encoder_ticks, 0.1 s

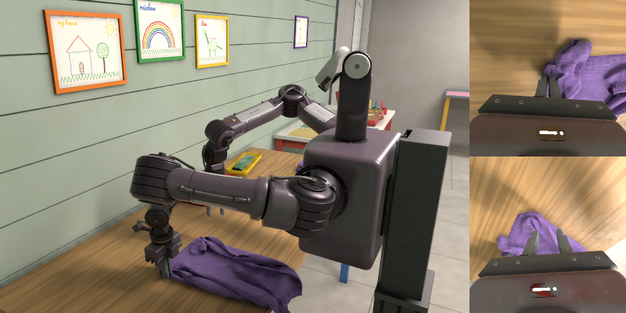R joints 115 21 -118 94 -70 22 25, 504 -90 909, -1 0 -100, -70 -71 0, 36. L joints 102 29 -125 89 -56 14 -29, 525 144 796, 0 -10 -100, 0 -100 10, 4. Torso joints 661. Base. Camera -161 885 1486, 49 -81 -31, -86 -52 0
3352,2289,707,3112,1252,2297,2336,36,3211,2375,629,3058,1408,2205,1715,4,661,0,0,2048

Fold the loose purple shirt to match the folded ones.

3352,2288,707,3112,1252,2297,2335,36,3207,2371,629,3055,1410,2204,1717,6,661,0,0,2048
